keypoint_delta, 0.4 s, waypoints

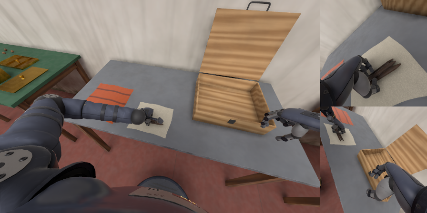R 412 385 187, 0 100 0, -34 0 94, 39, tips 15 20 124, 24 74 125, 6 74 125, -10 40 66, -22 39 60. L -64 629 380, 0 100 0, -22 0 -97, 10, tips 17 -28 107, 18 -63 108, 6 -44 65, -10 -42 58, -22 -41 52. Base. Head 15 52. Camera 1440, 0 79 62, 100 0 0

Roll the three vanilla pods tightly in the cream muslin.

R500500500498500504502500496t500500500i500500500m500500500r500499500l500500500 L500482500501501505499501496t500498499i500499500m500500508r500501508l500501505 B500500500 E500500
